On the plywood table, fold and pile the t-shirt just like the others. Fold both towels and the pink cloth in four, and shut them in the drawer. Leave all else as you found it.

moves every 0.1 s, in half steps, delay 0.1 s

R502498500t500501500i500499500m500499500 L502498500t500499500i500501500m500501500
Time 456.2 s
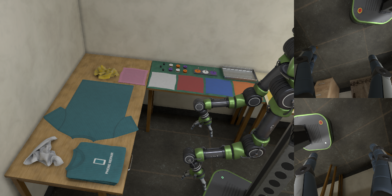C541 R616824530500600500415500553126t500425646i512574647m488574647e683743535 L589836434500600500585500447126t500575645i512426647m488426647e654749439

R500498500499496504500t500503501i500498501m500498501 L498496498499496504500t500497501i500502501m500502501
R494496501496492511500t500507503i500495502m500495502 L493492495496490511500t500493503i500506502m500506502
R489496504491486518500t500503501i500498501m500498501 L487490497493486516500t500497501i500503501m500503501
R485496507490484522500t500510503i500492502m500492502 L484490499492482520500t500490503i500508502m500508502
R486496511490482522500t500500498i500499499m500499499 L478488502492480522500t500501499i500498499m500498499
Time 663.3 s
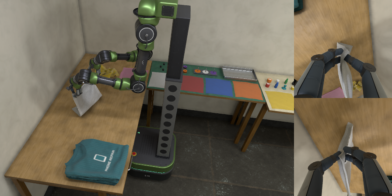C541 R408773617479597509590523462002t500491642i512509644m488511645e506738654 L386774561479597509418477553000t500506643i512492645m488493644e496739554

hold
hold
hold
hold
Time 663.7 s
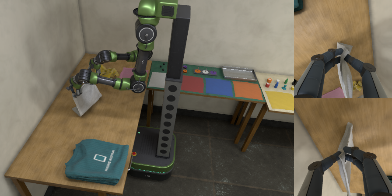C541 R408773617479597509590523462002t500491642i512509644m488511645e506738654 L385774561479597509418477553000t500506643i512492645m488493644e496739554

hold
hold
hold
hold
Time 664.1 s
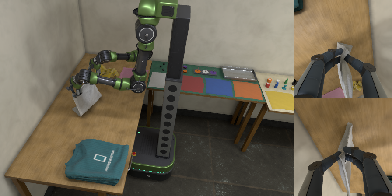C541 R408773617479597509590523462002t500491642i512509644m488511645e506738654 L386774561479597509418477553000t500506643i512492645m488493644e496739554

hold
hold
hold
R516514499 L515512495
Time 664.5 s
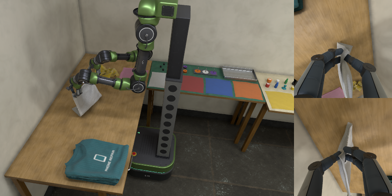C541 R408773617479597509590523462002t500491642i512509644m488511645e506738654 L386774561479597509418477553000t500506643i512492645m488493644e496739554

R529528492 L529526490500500502500
R540540488500500502500 L538538484
R546544485 L542540483
R546544485 L543542483500500502500
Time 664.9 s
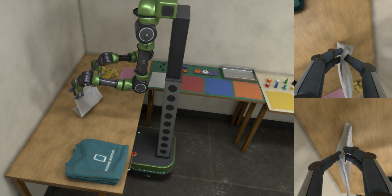C541 R413778615478597509590523462002t500491642i512509644m488511645e509739655 L390779559479597510418477553000t500506643i512492645m488493644e502740554

R544546487 L543542483
R544546487500502502500 L542544483
R544548487 L542544483500500502500
R544546485 L542544483
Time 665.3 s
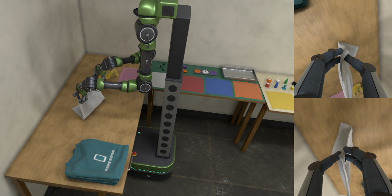C541 R419785613477597509589524462002t500491642i512509644m488511645e513739657 L396786556478597510419476553000t500506643i512492645m488493644e508740555

R544546485 L543544483
R544546487502500502500 L542542483500500502500
R544546487 L542542483
R542546487 L542542483
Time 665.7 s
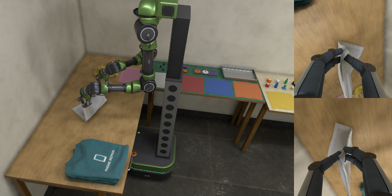C541 R425792610477597510589525462002t500491642i512509644m488511645e515739659 L402793553477597510419475553000t500506643i512492645m488493644e514739557

R542544487 L542542483500500502500
R542546487 L540542484
R542544487500500502500 L540542484500500502500
R542546487 L540542484501500504500
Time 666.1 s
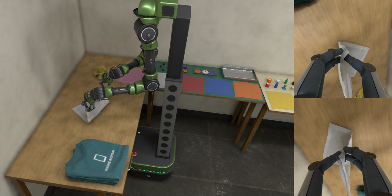C541 R431799607476597510589526462002t500491642i512509644m488511645e517739660 L408800551476597511419474553000t500506643i512492645m488493644e518739558

R542544487500500502500 L540542484
R542546487500500502500 L540542484
R540544488 L538540484500500502500
R540544488502500502500 L538540486500500502500
